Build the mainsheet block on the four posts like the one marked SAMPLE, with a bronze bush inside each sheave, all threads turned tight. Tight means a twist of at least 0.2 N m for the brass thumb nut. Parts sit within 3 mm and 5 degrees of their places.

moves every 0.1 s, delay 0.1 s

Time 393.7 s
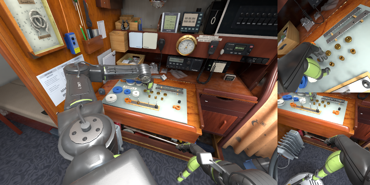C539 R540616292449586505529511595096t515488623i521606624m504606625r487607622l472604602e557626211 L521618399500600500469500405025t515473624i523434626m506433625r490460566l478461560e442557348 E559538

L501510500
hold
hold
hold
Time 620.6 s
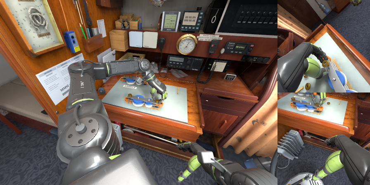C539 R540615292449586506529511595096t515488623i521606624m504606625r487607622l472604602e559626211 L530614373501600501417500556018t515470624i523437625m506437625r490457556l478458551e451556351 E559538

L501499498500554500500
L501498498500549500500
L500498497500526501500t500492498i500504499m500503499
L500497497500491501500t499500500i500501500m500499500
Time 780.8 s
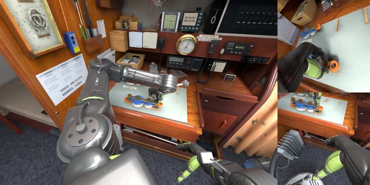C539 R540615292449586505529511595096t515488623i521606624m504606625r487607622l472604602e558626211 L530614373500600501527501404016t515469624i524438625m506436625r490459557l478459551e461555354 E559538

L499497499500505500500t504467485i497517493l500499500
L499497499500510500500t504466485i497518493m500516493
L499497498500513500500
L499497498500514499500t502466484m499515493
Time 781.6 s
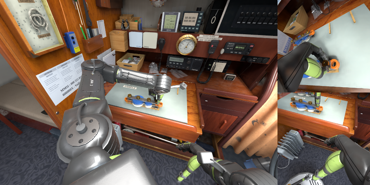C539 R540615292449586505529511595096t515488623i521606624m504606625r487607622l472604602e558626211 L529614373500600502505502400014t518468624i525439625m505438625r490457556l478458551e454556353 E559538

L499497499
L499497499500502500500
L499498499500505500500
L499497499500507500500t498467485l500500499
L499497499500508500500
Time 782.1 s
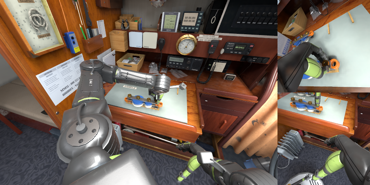C539 R540615292449586505529511595096t515488623i521606624m504606625r487607622l472604602e558626211 L529614373501600502499502400014t519468624i525439625m505438625r490457556l478458551e453556352 E559538

L499498499500507500500
Lt496467485
hold
hold
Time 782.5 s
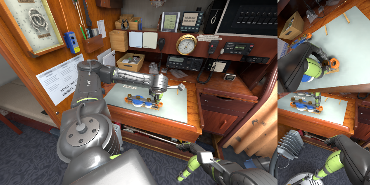C539 R540615292449586505529511595096t515488623i521606624m504606625r487607622l472604602e558626211 L529614373501600502493502400014t519468624i525439625m505438625r490457556l478458551e451556352 E559538

L498496499t497483494i498509497m501508497
L498495499t501500500i500499500m500501500
L499495499t500502500i500498500m500498500
L499495499t499503500i500496500m499496500
Lt497509500i500490500m500490500r500501502l500501501
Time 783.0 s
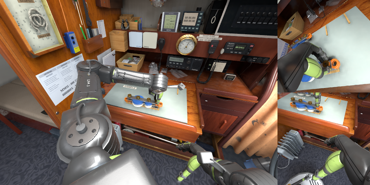C539 R540615292449586505529511595096t515488623i521606624m504606625r487607622l472604602e558626211 L529613373501600502493502400020t520471624i525437625m505436625r490457556l478458551e451556352 E559538

Lt496509500i499490500r500501504l501503503
L500499498t496507500i499494500m501495500l501501504
Lt497502500r500501507l501501506
Lr500501505
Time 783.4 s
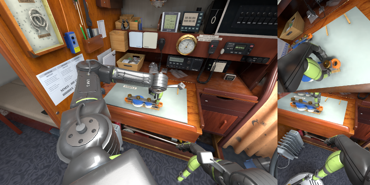C539 R540615292449586505529511595096t515488623i521606624m504606625r487607622l472604602e558626211 L529613373501600502493502400036t516479624i524428625m506428625r490459561l478460555e450556352 E559538

Lr500501505l500501504
Lm501500500
L501500499
Ll501500501
L500499499
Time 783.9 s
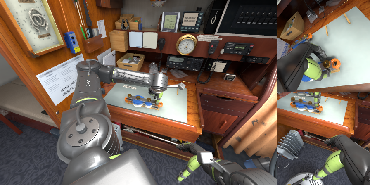C539 R540615292449586505529511595096t515488623i521606624m504606625r487607622l472604602e558626211 L529613373501600501493502400036t515479624i524428625m507428625r490460566l478461559e451556352 E559538

hold
hold
L500498499500490500500t500496500i500502500m500501500
L501499499500480500500t500491498i499504499m500504499r500500498l500500499e521495506
L502501498500476501500t500496500i500502500m500502500r499500500l499500500
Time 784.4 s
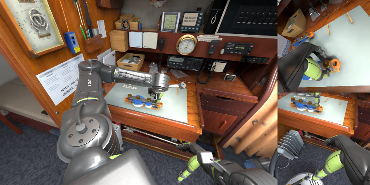C539 R540615292449586505529511595096t515488623i521606624m504606625r487607622l472604602e558626211 L529613373501600501507501400031t515475624i524430625m507429625r490460566l479461559e455556353 E559538

L501502499501477501500t501492498i499504499m500505499r500500498l500500498
L500502499501486500500t500499501i500503501m500504501r500500501l500500501
L499500499t500498500i500504500m500504500
L499499499500500500500t499504501i501503501m500504501
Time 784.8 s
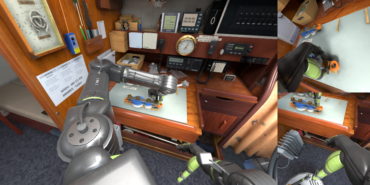C539 R540616292449586505529511595096t515488623i521606624m504606625r487607622l472604602e558626211 L529615373500600502529502404022t515471624i523434625m507434625r490460565l479461559e461556355 E559538

Lt500499500i500501500m500501500
L500499499500502500500t500492498i500504499m500504498r500500498l500500499
Lt501485496i499507498m499507497r500500497l501500497
Li499506498
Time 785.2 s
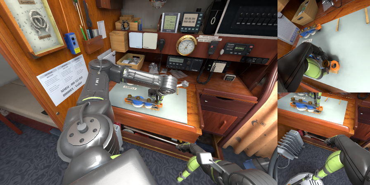C539 R540616292449586505529511595096t515488623i521606624m504606625r487607622l472604602e558626211 L529615373500600502527502404018t515470624i524436625m506436625r490460564l479461558e461556355 E559538

Lr500500497l501499497
Lt501488497i499506498r500500497l501500498
Ll500500498
Lr500500497l500500498
hold
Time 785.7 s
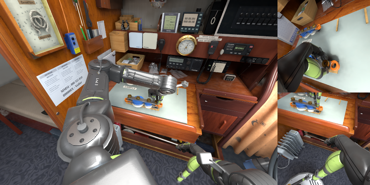C539 R540616292449586505529511595096t515488623i521606624m504606625r487607622l472604602e558626211 L529615373500600502527502404017t515469624i524437625m506437625r490460560l479460554e461556355 E559538

Lr500499497l500499498
L499498499
hold
Lt501487496r499499498l500499498
Lt500490497i499504499m500504499
hold
Lt501483495i499507498m500507497r500499500
L499498499500501500500t502475491i498512496m500511495
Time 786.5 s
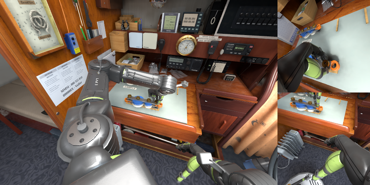C539 R540616292449586505529511595096t515488623i521606624m504606625r487607622l472604602e558626211 L529615373500600502527502404017t515469624i523437625m506437625r490458556l478459551e460556355 E559538

L499498499500505500500t503472488i498514495m500513494
L499498499500510500500t503469486i498515494m500515493
L499498499500513500500t503468485i498516494m499515493r500499499
L499498499500514500500
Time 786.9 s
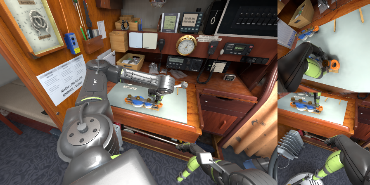C539 R540616292449586505529511595096t515488623i521606624m504606625r487607622l472604602e558626211 L529615373500600501515501401016t517468624i524437625m506438624r490457556l478459551e457556354 E559538

L499498499501511500500
L500498499501506500500
L500498499
Lt498469486i497517494
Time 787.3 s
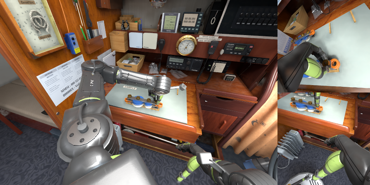C539 R540616292449586505529511595096t515488623i521606624m504606625r487607622l472604602e558626211 L529615373500600502504502400015t519467624i523436625m505439624r490457556l478459551e454556353 E559538

hold
L500498499500502500500
L499498499500506500500t497469485m501513494
L499498499500506500500
hold
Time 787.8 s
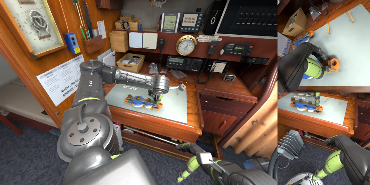C539 R540616292449586505529511595096t515488623i521606624m504606625r487607622l472604602e558626211 L529615373500600502499502400015t519468624i522436625m506439624r490457556l478459551e452556352 E559538

L500498499
L500498499500501500500t496469485m499513494
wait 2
L500498499500502500500t495469485
L499498499500506500500
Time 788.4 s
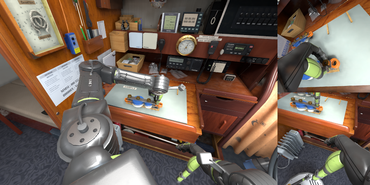C539 R540616292449586505529511595096t515488623i521606624m504606625r487607622l472604602e558626211 L529615373500600502498502400015t518467623i522436625m505438624r490457556l478459551e452556352 E559538

L499498499501507500500
hold
L500498499500501500500t494469485i499518493
hold
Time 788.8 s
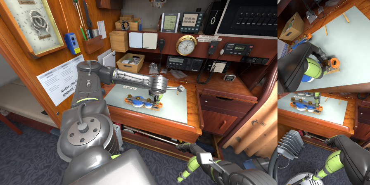C539 R540616292449586505529511595096t515488623i521606624m504606625r487607622l472604602e558626211 L529615373500600502492502400015t518467623i522436625m505438624r490457556l478459551e450556352 E559538

hold
L499498500500503500500
L499498500500506500500
L499498499500506500500t496469485i497516494
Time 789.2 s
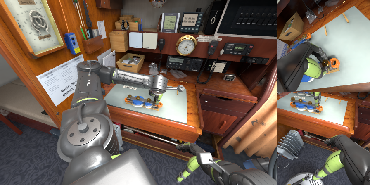C539 R540616292449586505529511595096t515488623i521606624m504606625r487607622l472604602e558626211 L529615373500600502489502401015t516468623i524437625m505438625r490457556l478459551e449556351 E559538

L499498499500504500500
hold
hold
hold
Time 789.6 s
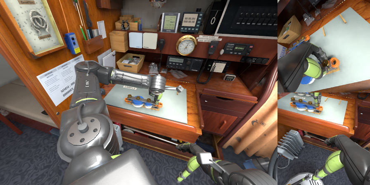C539 R540616292449586505529511595096t515488623i521606624m504606625r487607622l472604602e558626211 L529615373500600502485502401015t516468623i524437625m505438625r490457556l478459551e449556351 E559538

L499498500500504500500
L499498500500507500500
L499498499500506500500
hold
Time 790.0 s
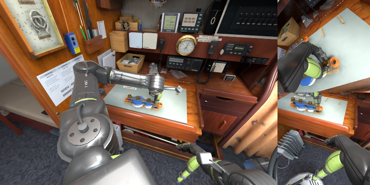C539 R540616292449586505529511595096t515488623i521606624m504606625r487607622l472604602e558626211 L529615373500600502479502402015t516468623i524437625m505438625r490457556l478459551e447557350 E559538

hold
Lt497476491i498512496m500510496
Lt498492498i499504499m500504499
Lt500501500i500499500m500499500
L499498499t499503500i500497500m500497500
Lt499504500i500495500m500495500
Lt498509500i500491500m500491500r500502504l500500503
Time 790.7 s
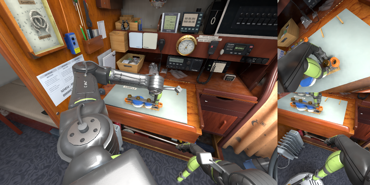C539 R540616292449586505529511595096t515488623i521606624m504606625r487607622l472604602e558626211 L529615373500600502478502402021t516471624i524434625m505436625r490457556l478459551e447556350 E559538

Li500494500m501493500r500501504l500501503
Lt499505500i500498500r500502507l501502506
Lr500500504l500501504
Lr500500504l500500503
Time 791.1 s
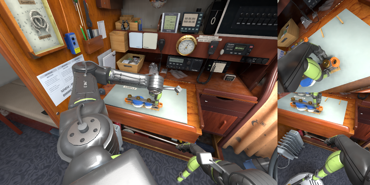C539 R540616292449586505529511595096t515488623i521606624m504606625r487607622l472604602e558626211 L529615373500600502478502402035t515479624i524428625m506428625r490459561l478460555e447556350 E559538

L500498499r500500502l500500502
L500496499r500500502
L500493499
L500490499r500501501l501500501
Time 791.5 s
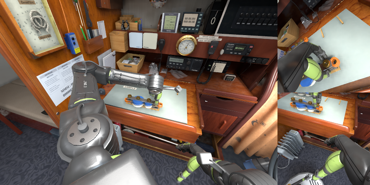C539 R540616292449586505529511595096t515488623i521606624m504606625r487607622l472604602e558626211 L529614373500600501478501402035t515479624i524429625m506428625r490459564l478460558e446556350 E559538

L500489499r500501501
L500489499
L500491499r500500501
Ll500501501
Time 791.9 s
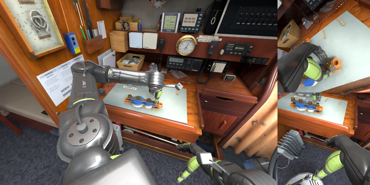C539 R540616292449586505529511595096t515488623i521606624m504606625r487607622l472604602e558626211 L529610373500600501478502402035t515479624i524429625m506428625r490460566l479460559e446556350 E559538

hold
hold
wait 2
L501499499
hold
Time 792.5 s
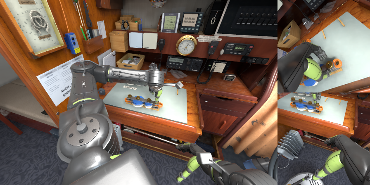C539 R540616292449586505529511595096t515488623i521606624m504606625r487607622l472604602e558626211 L529610373500600501478502402035t515479624i524429625m506428625r490460566l479461560e446556350 E559538

hold
hold
L500489499t500498500m500501500
L500477498t501493499i499503499m500503499r500500498l500499498
L499463496t500498500i500501500m500501500r500500499l500499500
